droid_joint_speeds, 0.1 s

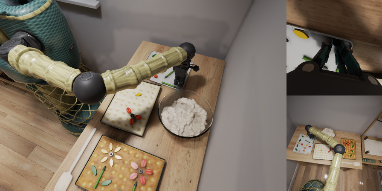R joints 100 24 73 77 -78 -80 -114, 882 -53 22, 0 0 -100, -26 -97 0, 19. Torso joints 567. Camera 836 -698 802, -15 54 -83, 98 22 -4

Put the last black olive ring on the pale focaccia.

[0.04, 0.01, 0.07, 0.02, 0.00, -0.09, 0.01, 0.85, -0.008]
